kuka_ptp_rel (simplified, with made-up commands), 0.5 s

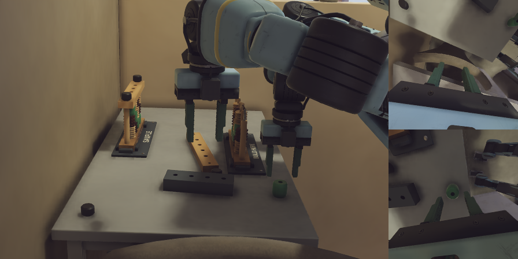R joints 137 -3 -108 108 -78 67 -6, 342 77 65, 0 0 -100, -93 -36 0, 50. L joints -17 117 61 112 111 -93 -14, 445 341 222, 0 0 -100, -86 -52 0, 44. Torso joints 367. Base. Camera 158 1122 504, 35 -88 -31, -93 -38 3

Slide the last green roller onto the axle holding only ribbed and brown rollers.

R: PTP_REL {A1 -1.02, A2 -0.39, A3 -0.99, A4 -0.42, A5 -1.14, A6 -0.68, A7 0.15}
